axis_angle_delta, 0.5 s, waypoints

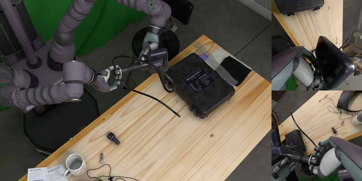R 576 157 412, -23 91 -35, 45 -22 -87, 27, tips 16 19 139, 25 61 140, 7 60 140, -9 36 58, -23 36 52. L 621 265 414, 32 -95 -4, -12 -8 99, 29, tips 14 -18 139, 18 -62 141, 5 -60 141, -12 -54 136, -27 -57 121. Camera 1139 -265 1428, -37 35 -86, 68 73 1

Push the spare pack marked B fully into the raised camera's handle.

right position: 0.1 0.9 -0.2; rotation: 0.65 -0.29 -0.70 4.4; gripper: 1.2; thumb: 0.4 3.8 -1.3; index: -0.4 -2.0 -0.8; middle: -0.2 -1.9 -0.9; ring: 0.0 0.0 0.0; little: 0.0 0.0 0.0
left position: 0.0 0.0 0.1; rotation: 0.34 -0.94 -0.02 0.3; gripper: 1.3; thumb: -0.3 -4.7 -1.8; index: 0.1 3.3 -1.7; middle: 0.0 1.7 -0.8; ring: 0.0 0.8 -0.4
